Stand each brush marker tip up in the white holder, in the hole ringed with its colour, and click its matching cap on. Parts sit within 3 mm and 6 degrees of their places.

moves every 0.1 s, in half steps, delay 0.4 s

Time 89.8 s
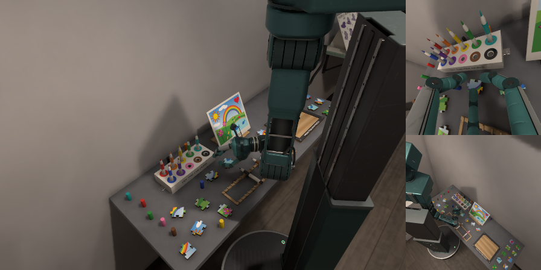C539 R507696449428568518570568521030t500477652i520512652m480512653e541643385

R607504541473516451500
R607504539473516449500
R605506540472516447500
R602508538469516444500
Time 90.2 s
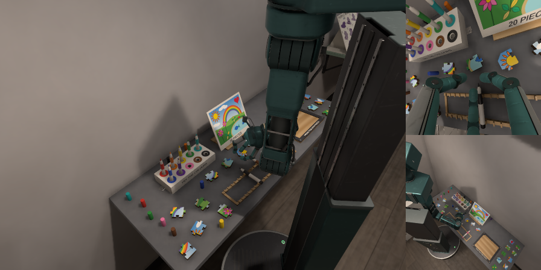C539 R530698457456590509590544502030t500477652i520512652m480512653e545644394

R592508537469516444500
R581510533470516446500
R567516529476514454500
R552520520483510465500
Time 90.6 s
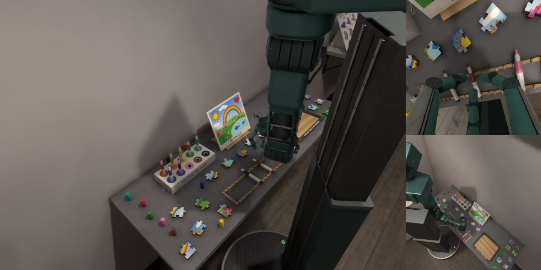C539 R553700465492599492599507486030t500477652i520512652m480512653e550642408

R532524511491506480500
R516526504
R504518501
hold
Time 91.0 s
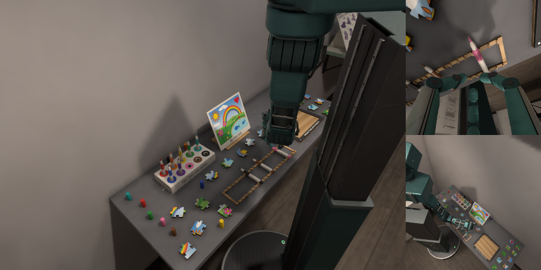C539 R570702470524593472593470478030t500477652i520512652m480512653e553637421

hold
R500500500
hold
hold
